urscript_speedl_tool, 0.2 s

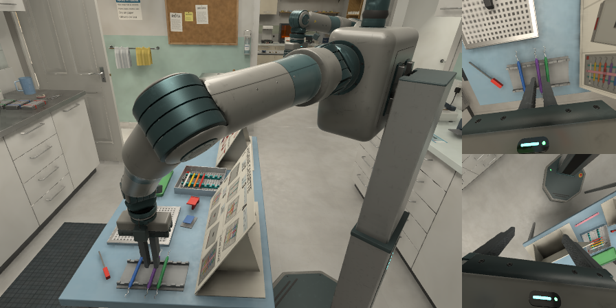R 296 276 1301, 0 100 0, -67 0 -74, 128. L -216 625 539, 0 100 0, 100 0 -4, 15. Base. Camera 682, 0 46 89, 100 -1 0

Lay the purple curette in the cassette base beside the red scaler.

speedl(in_tool([0.000, 0.000, 0.000, 0.00, 0.00, 0.00]), a=5) # right
rq_move(0) # right
speedl(in_tool([-0.001, 0.001, 0.061, 0.00, 0.00, 0.00]), a=5) # left
rq_move(225) # left
set_base([0.000, 0.000, 0.00])
